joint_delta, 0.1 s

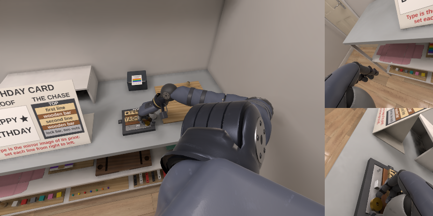R joints -32 54 19 109 72 -50 -28, 377 -426 35, -1 0 -100, 89 45 -1, 16, tips 15 25 124, 15 69 126, 6 44 73, -10 40 66, -22 39 60. L joints 57 46 -70 95 38 -62 54, 611 227 99, 0 0 -100, -100 0 0, 96, tips 15 12 123, 21 -106 124, 4 -106 125, -13 -107 122, -28 -104 102. Torso joints 795. Base. Head -60 48. Camera 89 -69 654, 33 -58 -75, -87 -50 0

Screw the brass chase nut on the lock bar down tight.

R575557439409701419186501t500500500i500500500m501500501r500500500l500500500 L501500500500501499499500 T499 B500500500 E500500
